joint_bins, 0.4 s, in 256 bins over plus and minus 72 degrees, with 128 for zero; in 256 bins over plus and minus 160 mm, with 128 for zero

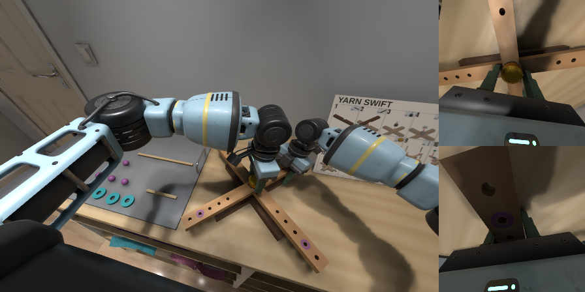R joints 106 25 -85 71 94 -86 -88, 573 -127 22, -16 18 -97, -73 -68 0, 40. L joints 120 8 -94 89 92 -87 -168, 480 -27 96, 0 0 -100, 93 36 0, 50. Torso joints 399. Base. Head 14 43. Camera 198 20 488, 71 17 -68, 24 -97 0

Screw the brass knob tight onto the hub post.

128 128 128 128 128 128 128 88 128 128 128 128 128 128 140 129 128 128 128 128 128 128
